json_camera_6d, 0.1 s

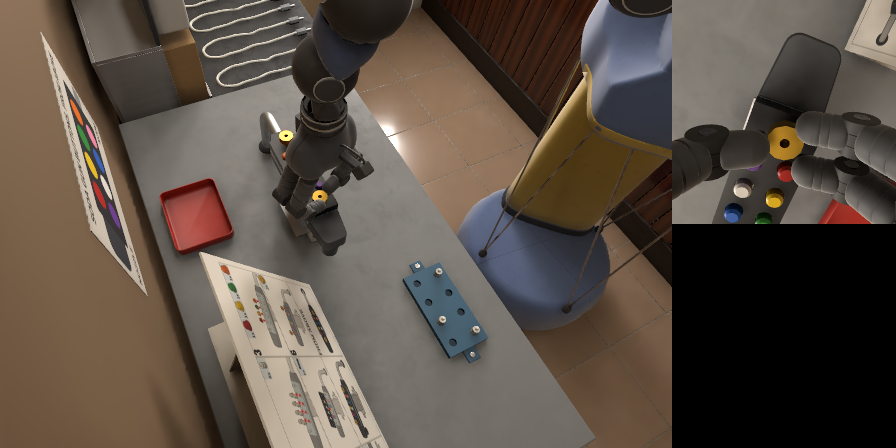R -26 -44 729, -5 50 86, -72 58 -38, 14, tips 0 -20 159, 15 16 160, -15 16 160. Base. Camera 769, 6 -50 -86
{"arm": {"position": [-0.026, -0.044, 0.729], "rotation": [0.688, 0.646, -0.330, -0.724, 0.577, -0.379], "gripper": 0.014, "thumb": [0.000, -0.020, 0.159], "index": [0.015, 0.016, 0.160], "middle": [-0.015, 0.016, 0.160]}, "base": [0.000, 0.000, 0.000]}

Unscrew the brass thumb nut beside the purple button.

{"arm": {"position": [-0.027, -0.044, 0.730], "rotation": [0.874, 0.444, -0.199, -0.483, 0.741, -0.467], "gripper": 0.013, "thumb": [0.000, -0.022, 0.159], "index": [0.015, 0.016, 0.159], "middle": [-0.015, 0.011, 0.160]}, "base": [0.000, 0.000, 0.000]}
